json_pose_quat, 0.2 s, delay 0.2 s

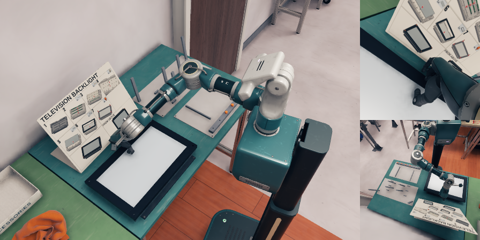R 608 54 33, -13 -1 -99, 98 -16 -13, 33, tips 14 12 108, 16 78 108, 7 43 71, -10 41 62, -22 39 57. Base. Camera 29 692 1205, 27 -59 -76, -91 -42 -1
{"arm": {"position": [0.608, 0.054, 0.033], "rotation": [0.041, -0.760, -0.646, 0.053], "gripper": 0.033, "thumb": [0.014, 0.012, 0.108], "index": [0.016, 0.078, 0.108], "middle": [0.007, 0.043, 0.071], "ring": [-0.010, 0.041, 0.062], "little": [-0.022, 0.039, 0.057]}, "base": [0.000, 0.000, 0.000]}

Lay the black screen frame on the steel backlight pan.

{"arm": {"position": [0.607, 0.053, 0.044], "thumb": [0.016, 0.012, 0.108], "index": [0.017, 0.078, 0.107], "middle": [0.007, 0.043, 0.074], "ring": [-0.010, 0.041, 0.065], "little": [-0.021, 0.039, 0.060]}}
